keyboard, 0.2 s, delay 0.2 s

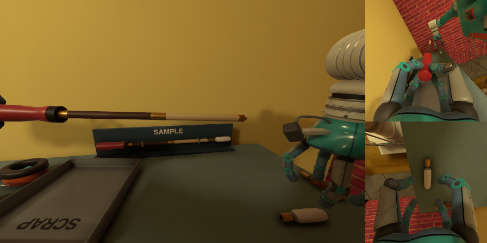R 249 165 183, -1 100 5, 66 -4 75, 60, tips 0 -37 123, 37 0 123, 0 37 123, -36 0 123. L -307 33 196, 99 -2 14, 12 -34 -93, 21, tips 0 14 120, 16 0 122, 0 -21 123, -18 0 122. Base. Camera 1093, 0 24 97, 100 0 0

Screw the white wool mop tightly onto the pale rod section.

R> f1 s1 L> a1 k6 e1 l1 x15
